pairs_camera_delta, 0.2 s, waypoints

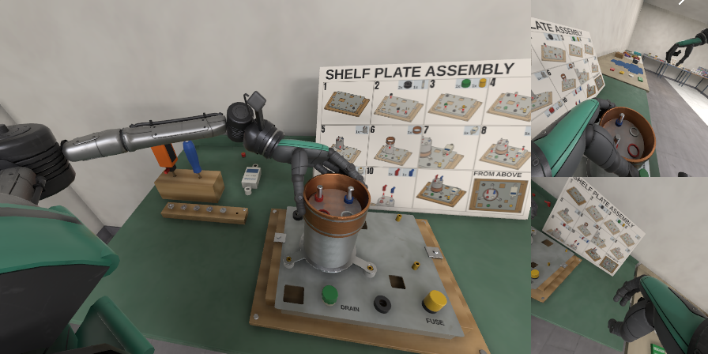R 494 73 99, 8 77 64, 25 -64 73, 31, tips 15 24 124, 24 70 126, 6 70 125, -10 40 66, -22 39 59. L 117 36 396, 35 91 -23, -93 31 -20, 96, tips 13 13 122, 20 -108 122, 4 -105 126, -13 -102 121, -28 -99 105. Base. Head 34 33. Camera 490, -8 -76 -64

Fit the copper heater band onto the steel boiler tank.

R: position x=+0 y=+0 z=+0 thumb thumb_x=+0 thumb_y=+0 thumb_z=+0 index index_x=+0 index_y=+1 index_z=+0 middle middle_x=+0 middle_y=+0 middle_z=+0 ring ring_x=+0 ring_y=+0 ring_z=+0 little little_x=+0 little_y=+0 little_z=+0 | L: position x=+0 y=+0 z=+0 rotation rx=+0.1 ry=+0.0 rz=-0.1 grip=-7 thumb thumb_x=+0 thumb_y=-19 thumb_z=+4 index index_x=+0 index_y=+10 index_z=+3 middle middle_x=+1 middle_y=+10 middle_z=+1 ring ring_x=+0 ring_y=+0 ring_z=+0 little little_x=+0 little_y=-1 little_z=-1 | base forward=+0 left=+0 turn_left=+0.0
